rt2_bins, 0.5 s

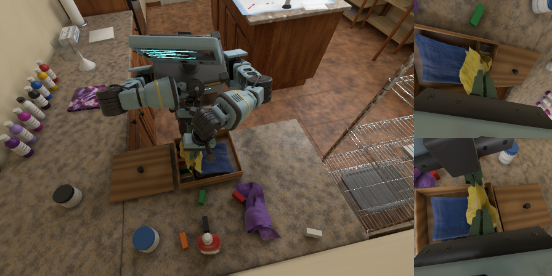R 467 -59 1090, 56 -25 -79, 0 -95 31, 3. L 549 -60 1087, -4 -30 -95, 0 -95 30, 4. Base. Camera 949 -45 1763, -57 7 -82, 19 98 -5

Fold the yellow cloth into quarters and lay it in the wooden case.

0 128 141 114 117 127 128 249 127 141 113 115 129 128 249 128 128 128
